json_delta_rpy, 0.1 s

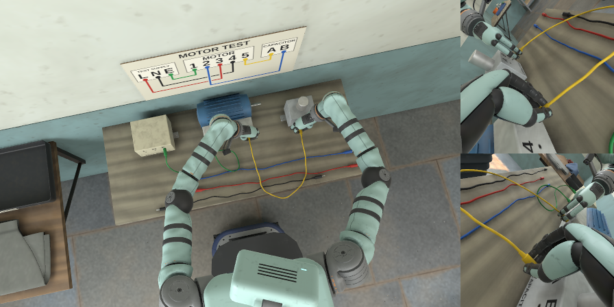R 530 -270 68, -4 -1 -100, -4 100 -1, 7, tips 13 30 104, 17 50 105, 3 49 105. L 541 -71 65, 0 0 -100, 0 100 0, 5, tips 16 -31 104, 17 -47 105, 4 -50 105. Base. Camera 196 33 1485, 21 -1 -98, -20 -98 -3

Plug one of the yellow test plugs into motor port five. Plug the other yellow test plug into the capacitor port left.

{"right": {"grip": 0.00}, "left": {"grip": 0.00, "thumb": {"thumb_x": 0.0, "thumb_y": -1.9, "thumb_z": -1.0}, "index": {"index_x": 0.2, "index_y": 1.7, "index_z": -0.2}}}
